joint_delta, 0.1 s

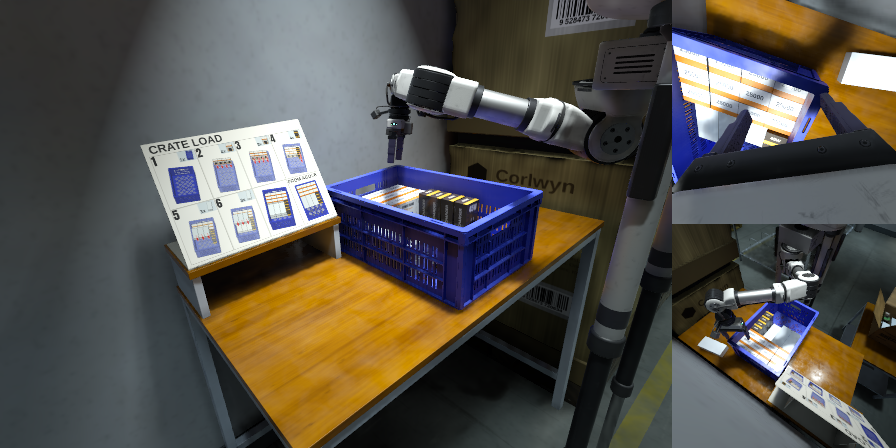R joints -47 108 92 90 79 95 -72, 789 41 1057, 0 16 -99, 50 -85 -14, 96. Torso joints 683. Base. Camera -34 888 1327, 75 -54 -39, -61 -79 -9

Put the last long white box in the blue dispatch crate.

R593492519430485486303500 B500500500
